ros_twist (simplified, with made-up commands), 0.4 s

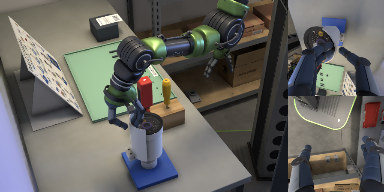R 116 -245 656, 6 15 -99, 91 40 12, 126, tips 0 -75 146, 12 74 147, -12 74 147. L 514 567 1077, -16 -5 -99, 92 35 -17, 14, tips 0 16 145, 12 -15 147, -12 -15 147. Base. Camera 426 1452 1902, 4 -77 -63, -100 -1 -4

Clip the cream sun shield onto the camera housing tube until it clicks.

right_twist: {linear: {x: 0.000, y: 0.000, z: 0.000}, angular: {x: 0.00, y: 0.00, z: 0.00}}
right_gripper: {position: 0.126}
right_thumb: {thumb_x: 0.000, thumb_y: 0.000, thumb_z: 0.000}
right_index: {index_x: 0.000, index_y: 0.000, index_z: 0.000}
right_middle: {middle_x: 0.000, middle_y: 0.000, middle_z: 0.000}
left_twist: {linear: {x: -0.040, y: -0.046, z: 0.114}, angular: {x: 0.01, y: -0.04, z: -0.25}}
left_gripper: {position: 0.025}
left_thumb: {thumb_x: 0.000, thumb_y: 0.024, thumb_z: 0.002}
left_index: {index_x: 0.000, index_y: -0.020, index_z: 0.000}
left_middle: {middle_x: 0.000, middle_y: -0.023, middle_z: -0.001}
cmd_vel: {linear: {x: 0.000, y: 0.000}, angular: {z: 0.000}}
